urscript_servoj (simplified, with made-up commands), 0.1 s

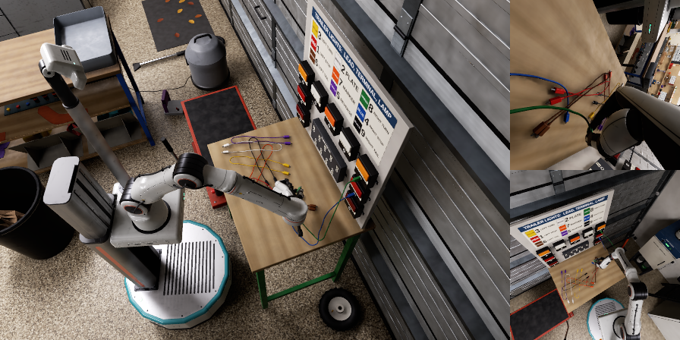R joints 11 41 86 -106 -89 -10, 701 77 117, 57 62 -54, -82 41 -40, 0, tips 22 52 176, 24 79 178, 9 64 89, -15 62 79, -32 60 72. Torso joints 578. Base. Camera 557 -707 1564, -2 53 -85, 100 -5 -5
servoj([0.1998, 0.7231, 1.4981, -1.8461, -1.5558, -0.1748])
rq_move(255)
set_thumb([0.022, 0.052, 0.176])
set_index([0.024, 0.079, 0.178])
set_middle([0.009, 0.064, 0.089])
set_ring([-0.015, 0.062, 0.079])
set_little([-0.032, 0.060, 0.072])
set_torso([0.578])
set_base([0.000, 0.000, 0.0000])

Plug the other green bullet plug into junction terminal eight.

servoj([0.1938, 0.7018, 1.5497, -1.7626, -1.4764, -0.1355])
set_thumb([0.026, 0.077, 0.166])
set_index([0.028, 0.053, 0.167])
set_ring([-0.015, 0.061, 0.079])
set_little([-0.031, 0.060, 0.072])
set_base([0.000, 0.000, -0.0001])
